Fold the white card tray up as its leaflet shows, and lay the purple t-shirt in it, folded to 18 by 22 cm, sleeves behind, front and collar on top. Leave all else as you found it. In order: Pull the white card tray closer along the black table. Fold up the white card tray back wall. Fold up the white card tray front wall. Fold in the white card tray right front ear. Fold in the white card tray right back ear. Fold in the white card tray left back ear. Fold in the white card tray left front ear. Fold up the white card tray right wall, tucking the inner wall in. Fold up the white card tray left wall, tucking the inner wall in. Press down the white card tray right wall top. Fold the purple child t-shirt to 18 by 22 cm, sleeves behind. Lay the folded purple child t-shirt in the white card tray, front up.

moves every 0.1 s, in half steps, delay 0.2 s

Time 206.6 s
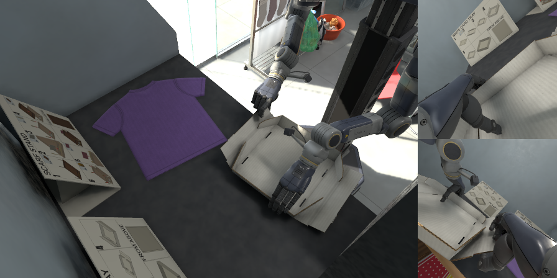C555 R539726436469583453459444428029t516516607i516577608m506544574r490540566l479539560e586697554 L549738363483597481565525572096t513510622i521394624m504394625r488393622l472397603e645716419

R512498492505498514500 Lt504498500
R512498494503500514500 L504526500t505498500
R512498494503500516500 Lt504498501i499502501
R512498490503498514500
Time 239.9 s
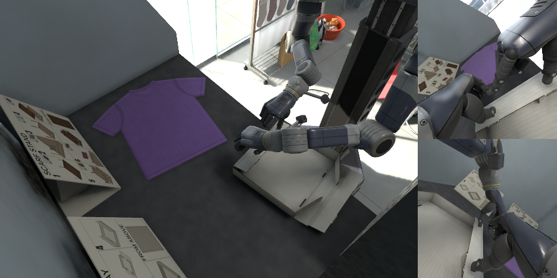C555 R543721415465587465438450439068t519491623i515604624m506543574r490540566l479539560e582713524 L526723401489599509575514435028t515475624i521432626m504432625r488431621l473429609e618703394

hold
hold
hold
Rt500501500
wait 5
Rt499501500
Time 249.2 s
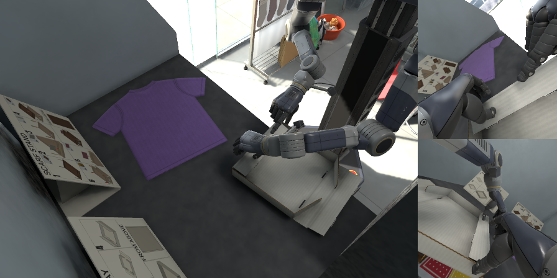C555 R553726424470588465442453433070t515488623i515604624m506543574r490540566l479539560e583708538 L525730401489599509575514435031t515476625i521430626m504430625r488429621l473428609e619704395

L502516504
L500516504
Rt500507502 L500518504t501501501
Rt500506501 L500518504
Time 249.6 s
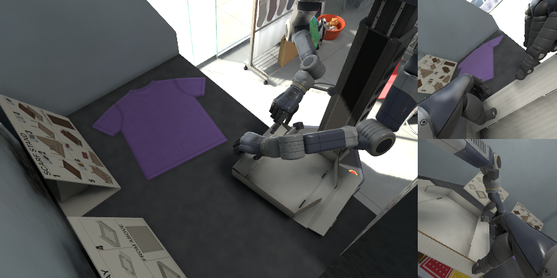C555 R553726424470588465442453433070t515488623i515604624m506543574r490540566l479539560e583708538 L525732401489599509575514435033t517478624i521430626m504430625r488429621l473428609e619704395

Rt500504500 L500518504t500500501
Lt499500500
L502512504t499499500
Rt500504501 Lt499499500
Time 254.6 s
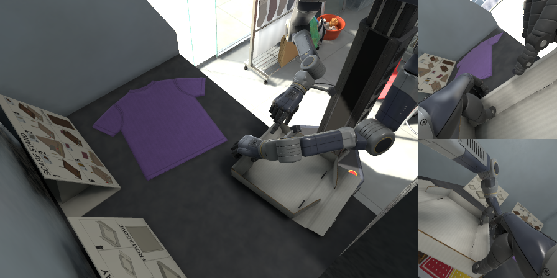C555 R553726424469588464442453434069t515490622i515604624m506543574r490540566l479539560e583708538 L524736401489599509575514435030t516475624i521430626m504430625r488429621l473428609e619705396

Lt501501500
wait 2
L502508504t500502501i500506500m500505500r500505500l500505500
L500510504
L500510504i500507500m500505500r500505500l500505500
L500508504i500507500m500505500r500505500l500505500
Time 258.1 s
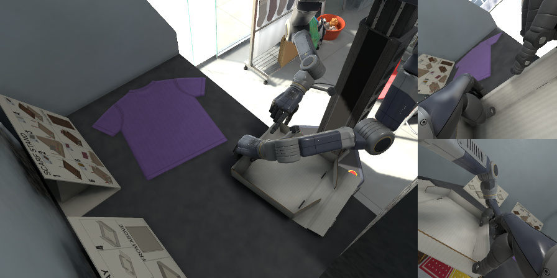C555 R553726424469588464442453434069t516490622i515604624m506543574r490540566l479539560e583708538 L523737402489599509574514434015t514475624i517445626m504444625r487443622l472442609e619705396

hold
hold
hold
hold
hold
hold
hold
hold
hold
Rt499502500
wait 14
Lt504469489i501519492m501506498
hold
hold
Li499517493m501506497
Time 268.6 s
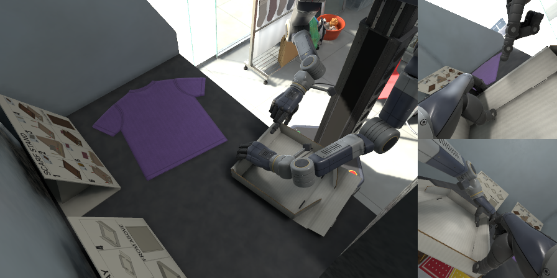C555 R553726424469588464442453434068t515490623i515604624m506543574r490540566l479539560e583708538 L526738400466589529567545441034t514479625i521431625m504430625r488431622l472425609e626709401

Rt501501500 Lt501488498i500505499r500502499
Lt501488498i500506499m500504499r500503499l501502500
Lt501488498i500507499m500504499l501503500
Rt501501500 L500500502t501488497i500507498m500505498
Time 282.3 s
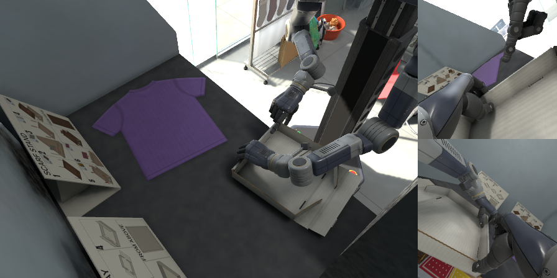C555 R553726424469588464442453434067t516491623i515604624m506543574r490540566l479539560e583708539 L524737401466589530566545440005t514464624i522444625m504444625r488443622l472438609e625709400

R497492516519498485500t499497500
R492498512523498481500t499497500
R492502512523498479500
R490502510523496481500t500499500
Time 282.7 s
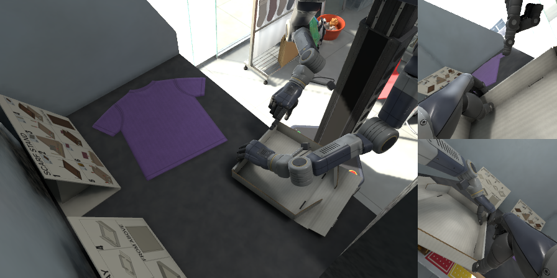C555 R553724428475593471439462430069t516490623i515604624m506543574r490540566l479539560e584709537 L524737401466589530566545440005t514464624i522444625m504444625r488443622l472438608e625709400

R488504510525496481500
R490506506525498481500
R490508504523498481500
R492512502519498483500
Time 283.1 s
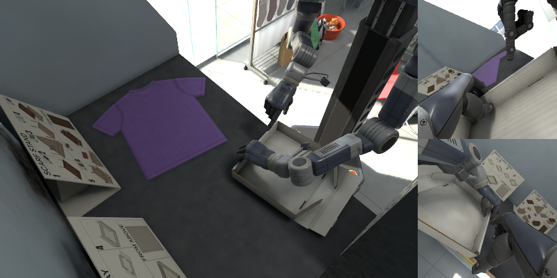C555 R551725431490599489437485424071t515488623i515604624m506543574r490540566l479539560e584713526 L524737401466589530566545440005t514464624i522444625m504444625r488443622l472438608e625709400

R492512502514498489500 Lt503470486r500506497l502505499
R496508502508500496500
hold
hold
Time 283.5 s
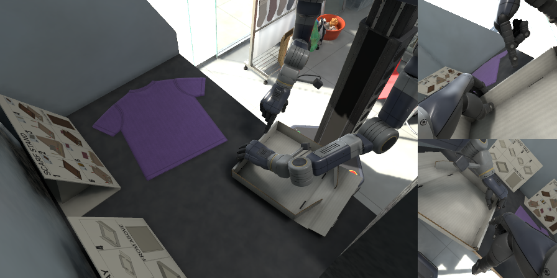C555 R549727432502600503438504422071t515488623i515604624m506543574r490540566l479539560e583715515 L524737401466589530566545440005t514464624i522444625m504444625r488443622l472438609e625709400

hold
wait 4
R502504502
R502508502
R502512500
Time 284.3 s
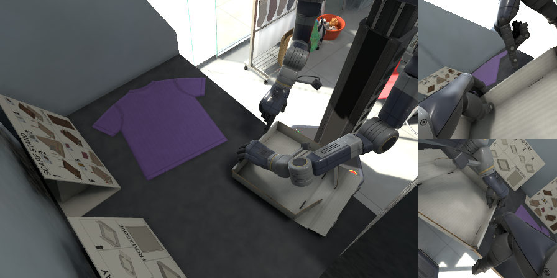C555 R549728432503600504438505422071t515488623i515604624m506543574r490540566l479539560e582715515 L524737401466589530566545440005t515464624i522444625m504444625r487443622l473438609e625709400

R502512500
R502514502
R502516502
Ri501502499
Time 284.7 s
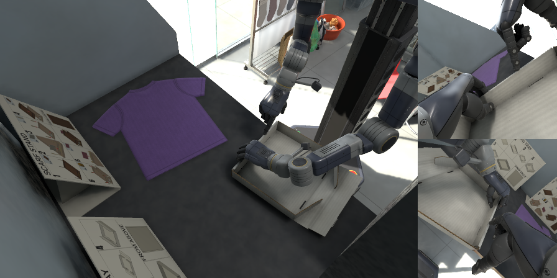C555 R549729432502600503437504422071t515488623i515604624m506543574r490540566l479539560e583715516 L524737401466589530566545440005t514464624i522444625m504444625r487443622l472438609e625709400

R500514502
R500514502504500496500
Ri501503499
Ri502504499
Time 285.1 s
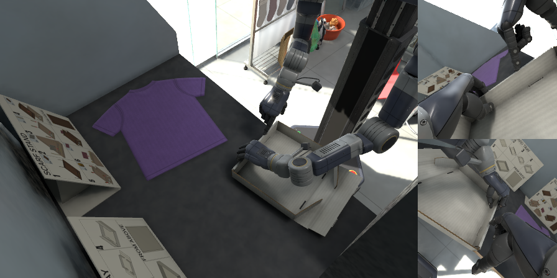C555 R549730432501600502438502422071t515488623i514604624m506543574r490540566l479539560e583715518 L524737401466589530566545440005t514464624i522444625m504444625r487443622l472438609e625709400

hold
hold
hold
L500500500500500500500
hold
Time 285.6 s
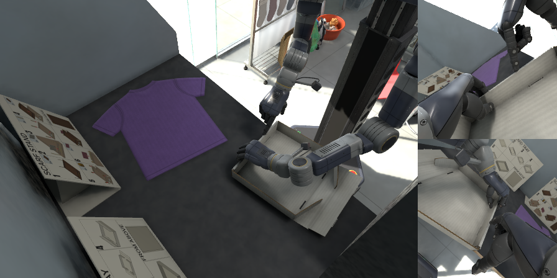C555 R549730432502600501437502422072t515488623i514606623m506543574r490540566l479539560e584715519 L524737401466589530566545440005t514464624i522444625m504444625r487443622l472438609e625709400

Ri503501500
hold
L500500500500500500500
Ri503500500
hold
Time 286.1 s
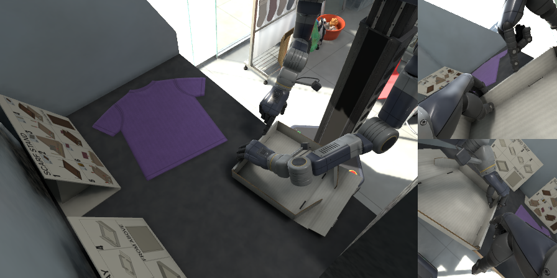C555 R549730432502600501437502422072t515488623i515607623m506543574r490540566l479539560e584715519 L524737401467590530566544440005t515464624i522444625m504444625r487443621l473438609e625709400

hold
R502510502 L502502500502496502500t502473488i498515494r501505498l500504499
R502508502i503499501 L504502500t501487496i499507498m500503499r501502499l500502500
R504504502 L504502500502496502500t500501500i501500500m500499500r500499500l501500500
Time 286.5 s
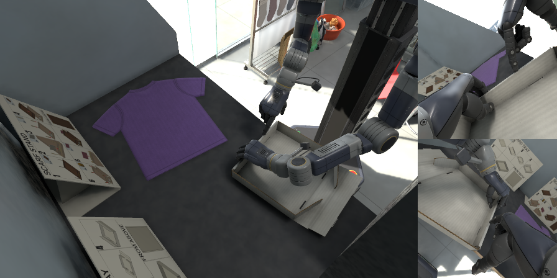C555 R549730432501600501437502422072t515487623i515607623m506543574r490540566l479539560e584715519 L524737401468590530566544439005t515464624i522444625m504444625r487443621l473439609e624708400

R504500502 L504502498t500502500i501498500m500498500r500499500l500499500
R504498500i502498501 Lt500502500i501497500m500497500r500498500l500498500
R504496500i502497501 L504500500t500503500i500497500m500497500r500497500l500497500
R502492500i501497501 L504498500t500509500i500490500m500491500r500492500l498491500
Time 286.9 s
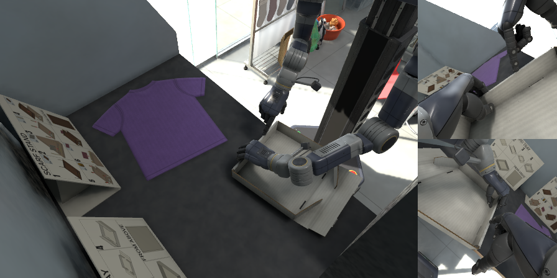C555 R549730433502600503437504422073t515487623i516608623m506543574r490540566l479539560e583715518 L524738401467589530567545441009t515467624i522442625m504442625r487441622l472437609e625709400

R502492500 Lt501517500i500483500m500483500r500482500l499486500
R502492502i499499500 L502496500r500485500l501487500
R502492502i498501500 L502496500t500508500m500491500l501493500
R500492500 L502496500i499497500l501498500
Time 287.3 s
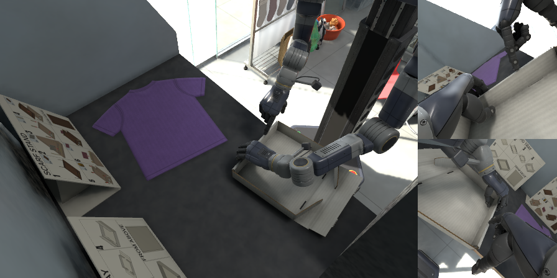C555 R549729432503600504438505422071t515487623i518605624m506543574r490540566l479539560e583715516 L525738401466589530567545441029t515476624i522431625m504432625r487431622l471427609e626709401

R500492500
R502490502 L500496500
R502492502
R502496500
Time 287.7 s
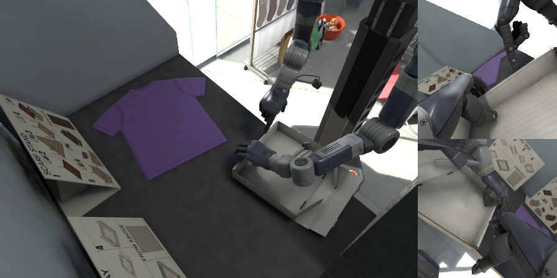C555 R549727432503600504438505422072t515487623i516606624m506543574r490540566l479539560e583715515 L525737401466589530567545441046t515484624i521423625m504423625r487423622l473420609e626709401

hold
hold
hold
hold
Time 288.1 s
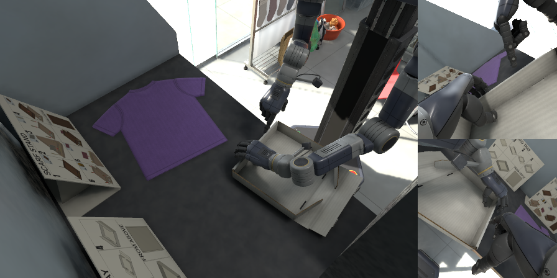C555 R549726432503600504438505422072t515487623i516605624m506543574r490540566l479539560e582715514 L525737401466589530567545441046t515484624i521423625m504423625r487423622l473420609e626709401

hold
hold
hold
hold
hold
hold
hold
hold
hold
hold
hold
hold
hold
hold
hold
hold
hold
hold
hold
hold
hold
hold
hold
hold
hold
hold
hold
hold
hold
hold
hold
hold
hold
L502498502
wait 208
L500500502t500496500i500503500m500503500r500504500l500503500
Lt500494500i500505500m500505500r500505500l500504500
L500500502r500505500l500504500
L498500502t500496500i500504500m500505500r500505500l500504500
L498502502500502502500t500496500i500504500m500505500r500505500l500504500
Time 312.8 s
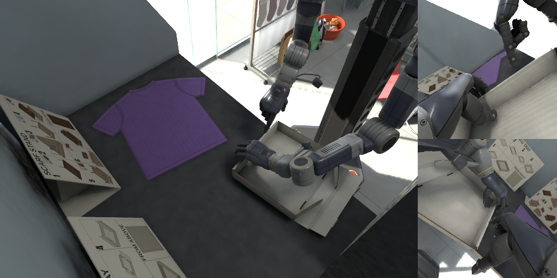C555 R549726432503600504438505422072t515487623i516605624m506543574r490540566l479539560e582715514 L525737401466589530567545441040t515481624i521426625m504426625r487426622l473422609e626709401

Lt500496500i500504500m500505500r500506500l500505500
L500500502t500496500i500504500m500505500r500506500l500505500
Lt500496500i500504500m500505500r500506500l500505500
Lt500496500i500504500m500505500r500506500l500505500
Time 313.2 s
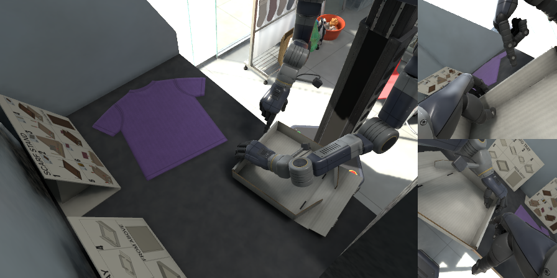C555 R549726432503600504438505422072t515487623i516605624m506543574r490540566l479539560e582715514 L524737401466589530566546441029t515476624i521431625m504432625r487432622l473428609e625709401

Lt500496500i500504500m500505500r500506500l500505500
Lt500496500i500504500m500505500r500506500l500505500
Lt500496500i500505500m500505500r500506500l500505500
Lt500495500i500505500m500505500r500506500l500505500
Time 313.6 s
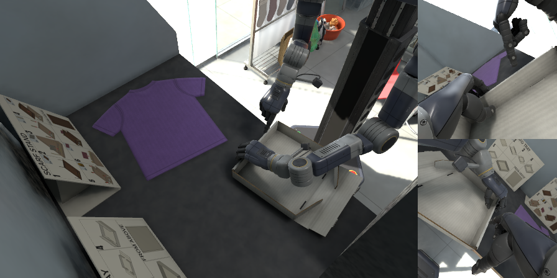C555 R549726432503600504438505422072t515487623i516605624m506543574r490540566l479539560e582715514 L524737401466589530566546441019t515471624i521436625m504438625r487440622l473434609e625709400

Lt500501500i500505500m500505500r500501499l500501500
Li500505500m500505500
L502500502t500500499i500505500m500503500
Li500505500m500500499
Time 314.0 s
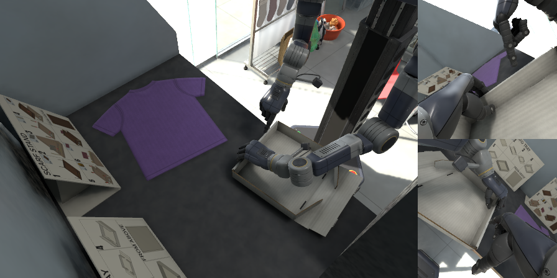C555 R549726433503600504438505422072t515487623i516605624m506543574r490540566l479539560e582715514 L524737401466589530566546441012t515470625i521442625m504444626r487444623l473438610e625709400

Lt500493499i500502499m500502499l500501500
Lt501483496i500507497m500505498r500501500
Lt503475492i499512495m500507497r501502499l500501500
Lt503474490i499513494m501508496r501504499l500502499
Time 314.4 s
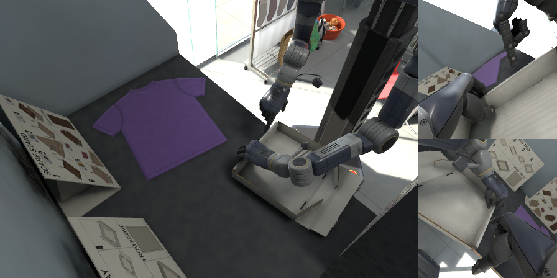C555 R549726433503600504438505422072t515487623i516605624m506543574r490540566l479539560e582715514 L524737401466589530566546441010t515471624i521445626m504446625r487444621l473438609e625709401

Lt503474490i499514494m501509496
hold
Li499513495l500501500
hold
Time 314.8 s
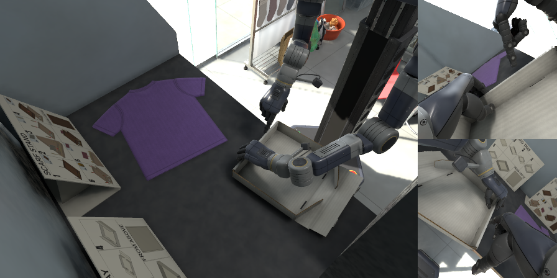C555 R549726432503600504438505422072t515487623i516605624m506543574r490540566l479539560e582715514 L524737401466589530566545441006t515467624i521446625m505447625r488445622l473440609e625709401

hold
hold
hold
hold
hold
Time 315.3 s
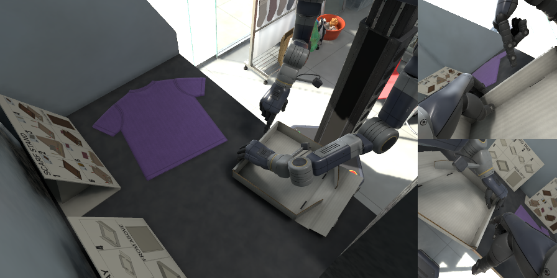C555 R549726432503600504438505422072t515487623i516605624m506543574r490540566l479539560e582715514 L524737401466589530566545440005t515468624i521446625m504447626r488445622l473440609e625709400

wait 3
L494494488500490500500
L487492475500482500500
L485494467500478502500
L484496463500478502500
L484498461500476502500
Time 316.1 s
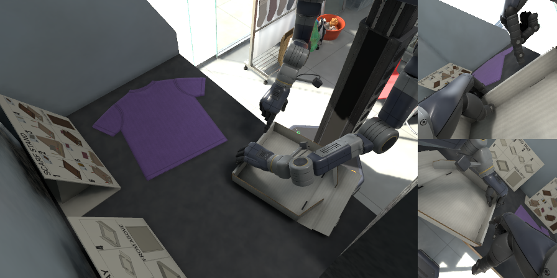C555 R549726433503600504438505422072t515487623i516605624m506543574r490540566l479539560e582715514 L522737398464589527571545446005t515467624i520447625m504447626r488445622l473440609e625709400

L484498459500476502500
L484498459502474502500
L484498457500472502500
L488500456500472500500
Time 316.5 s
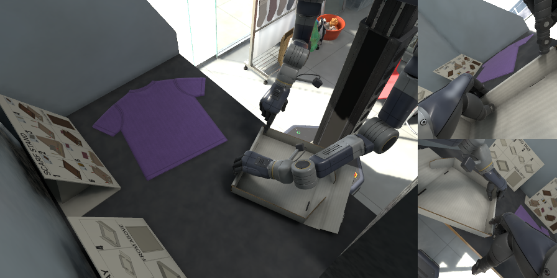C555 R549726432503600504438505422072t515487623i516605624m506543574r490540566l479539560e582715514 L518736388459589520579545460005t515467624i520447625m504447626r488445622l473440609e625709401

L488498454500472500500r500504498l501501500
L488498452500472502500
L490498452500472502500
L492498452500470502500
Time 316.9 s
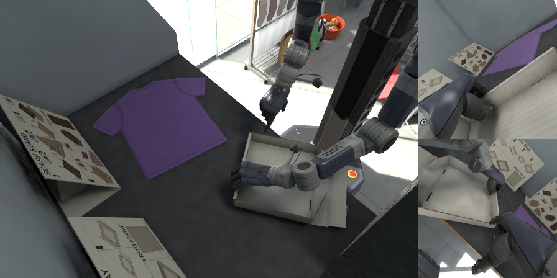C555 R549726432503600504438505422072t515487623i516605624m506543574r490540566l479539560e582715514 L514736376456589510587545480005t515468624i520447625m504447626r487445621l473440609e625709401

L494498454500470502500
L496500454500470500500
L496498454500470500500
L498498456498470502500
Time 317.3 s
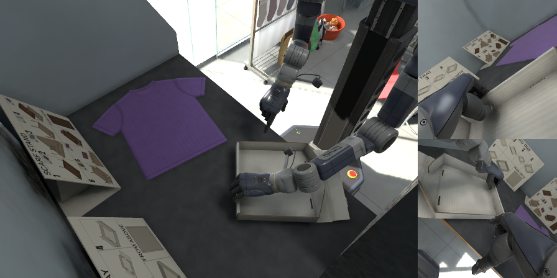C555 R549726432503600504438505422072t515487623i516605624m506543574r490540566l479539560e582715514 L513736366454589502589546497005t515468624i520447625m504447626r487445621l473440609e625709401

L500498458498470502500
L500498458500472502500
L500498458500472502500
L502498462500472500500
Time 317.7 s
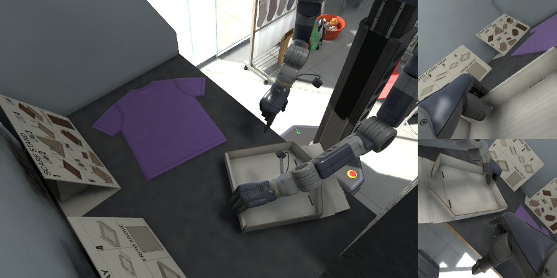C555 R549726432503600504438505422072t515487623i516605624m506543574r490540566l479539560e582715514 L512736355455589491587546517005t515468624i520447625m504447626r487445621l473440609e624709402

R500498502 L505498464498472500500
L507498466498474502500
L507498468500474502500
L505498470500474502500
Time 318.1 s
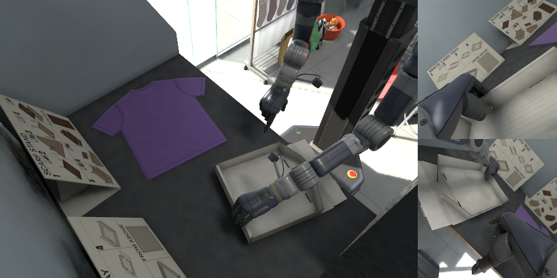C555 R549726433503600504438505422072t515487623i516605624m506543574r490540566l479539560e582715514 L513736346458589482582545534005t515468624i520447625m504447626r487445621l473440609e622709403

L505500472498476500500
L507502474498478500500
L507504478500482502500
L506504488500488502500
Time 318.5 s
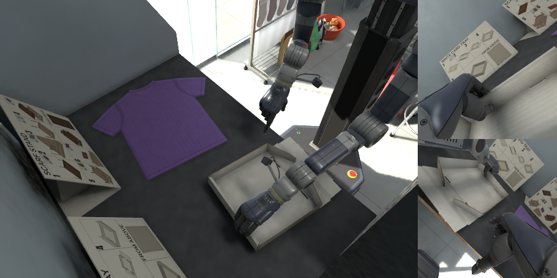C555 R549726433503600504438505422072t515487623i516605624m506543574r490540566l479539560e582715514 L514737339462589475575545549005t515468624i520447625m504447626r487445621l473440609e619708406

hold
Lt504474490i500511495m500508496l499502499
hold
hold
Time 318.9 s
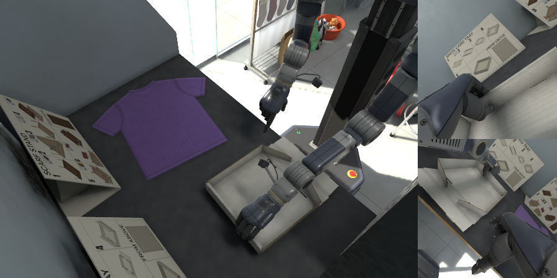C555 R549726433503600504438505422072t515487623i516605624m506543574r490540566l479539560e582715514 L515737336464589473571545554005t515468624i521447625m504447626r487445621l473439609e617708407

hold
hold
hold
hold
hold
Lt504474490l501502500
hold
hold
hold
hold
hold
hold
hold
hold
hold
hold
hold
hold
hold
hold
hold
hold
hold
hold
hold
hold
hold
hold
hold
hold
hold
hold
hold
Lt505474490r501505498
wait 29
Ll501503499
hold
hold
hold
Lt503483494i499507497m501505497r500503498l500501500
Lt501496499i500502499m500501499r500501500l500501500
Lt500501500i500499500m500499500r500499500l500499500
Lt500502500i500498500m500498500r500498500l500498500
Lt500503500i500497500m500497500r500496500l500497500
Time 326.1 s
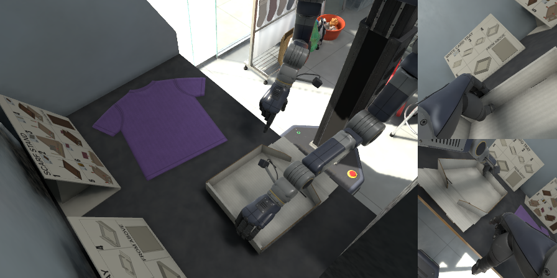C555 R549726433503600504438505422072t515487623i516605624m506543574r490540566l479539560e582715514 L515737336464589473571545554007t515469624i522447625m504447625r487445621l474439609e617708407

Lt500504500i500493500m500493500r500495500l500495500
Lt500512499i500485500m500488499r501491500l499487500
Lt500518500i499480501m500478500r500480500l499480500
Lt500522500i499475500m500475500r500475500l499479499
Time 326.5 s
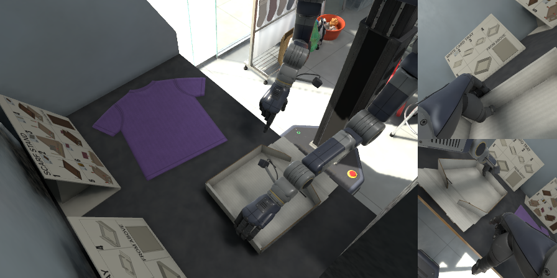C555 R549726433503600504438505422072t515487623i516605624m506543574r490540566l479539560e582715514 L515737336463589473571546554015t515472625i522442625m504442626r487440622l474435609e617708408

Lt500523500i499474500m500474500r500472500l500480496
Lt500527497i500475499m500476500r500473500l500483494
Lt500526495i500484499m500480499r500483500l500488495
Lt501524494r500491499
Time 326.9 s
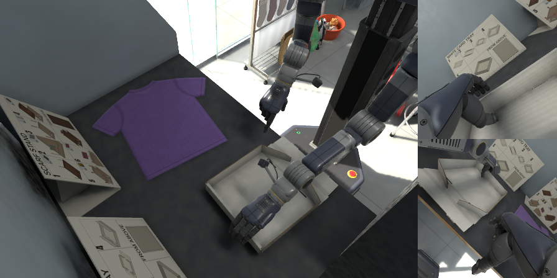C555 R549726433503600504438505422072t515487623i516605624m506543574r490540566l479539560e582715514 L514736336463589472570546554064t515492625i521413626m504413626r488412622l473410608e617708408

Lt501520493i500496499r500496499l499497499
Lt501517493m500499500l499498499
Lt503513495r500499500
Lt498509497
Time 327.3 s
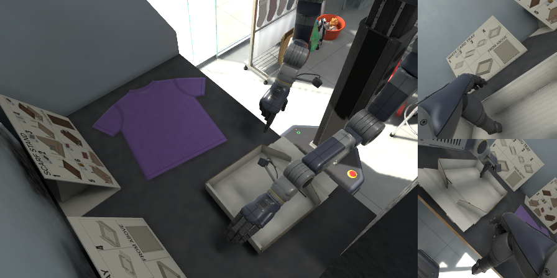C555 R549726433503600504438505422072t515487623i516605624m506543574r490540566l479539560e582715514 L514735336463589472570547554096t515510623i521396625m504394625r488394622l473397603e616708407

Lt501506498
Lt498503499
Lt502502499
Lt498501499
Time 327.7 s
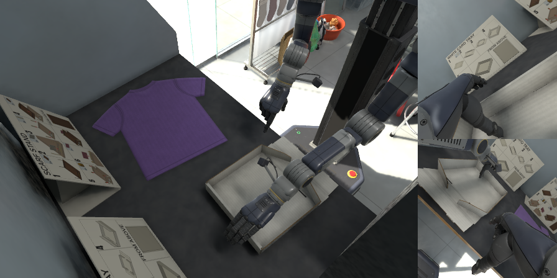C555 R549726433503600504438505422072t515487623i516605624m506543574r490540566l479539560e582715514 L514735336463589473571546554096t515515621i521394624m504394625r488393621l472396603e616707407

Lt502501499
Lt502501500
Lt503500500
Lt502500501
Lt500499501
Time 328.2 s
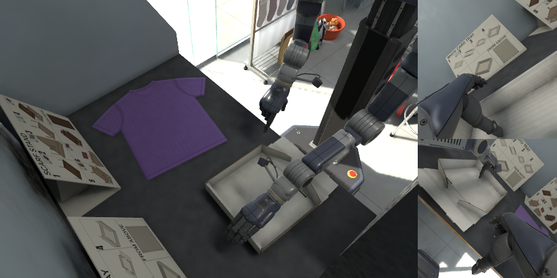C555 R549726433503600504438505422072t515487623i516605624m506543574r490540566l479539560e582715514 L514735336464589473571545554096t516515621i521394624m504394625r488393621l472396603e616707407

Lt502499501
Lt503499500
Lt503498501
hold
Lt502497501
